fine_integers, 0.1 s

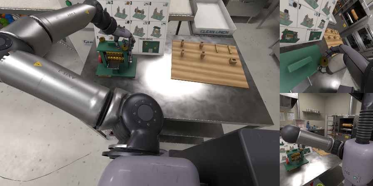R 163 -551 163, 1 1 -100, -92 -39 -2, 38, tips 12 14 104, 20 65 106, 5 64 106, -9 34 55. Base. Head -86 60. Camera 56 -68 572, 4 -50 -87, -100 -7 0
16274,-55125,16299,-26002,17317,-67,3759,1218,1410,10443,2041,6460,10573,501,6398,10554,-860,3410,5501,0,0,0,-14984,10477

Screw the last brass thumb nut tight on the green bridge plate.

16282,-55083,16398,-30106,8797,-59,3754,1238,1368,10443,2040,6466,10571,492,6470,10549,-858,3409,5510,8,-5,1,-14983,10473
